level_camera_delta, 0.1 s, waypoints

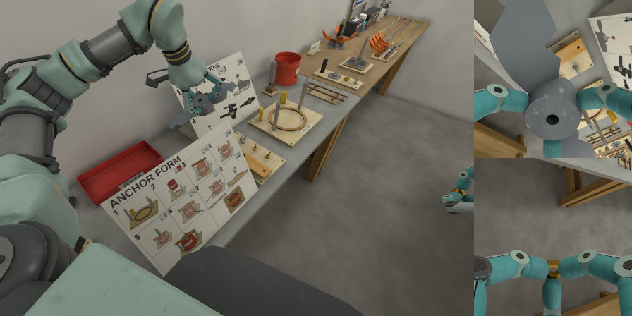R 428 354 224, 2 78 62, 93 -24 27, 11, tips 0 -13 132, 12 7 133, -12 6 132. L -100 349 522, 20 96 22, -71 -1 70, 47, tips 0 32 137, 27 -17 135, -25 -15 132. Base. Head 25 48. Camera 697, 0 75 67, 100 0 0

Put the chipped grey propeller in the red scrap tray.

R500500500500500500489t500503498i494497496m504497497 L337547520491486514485t500489495i486508493m512506494 B500500499 E495499
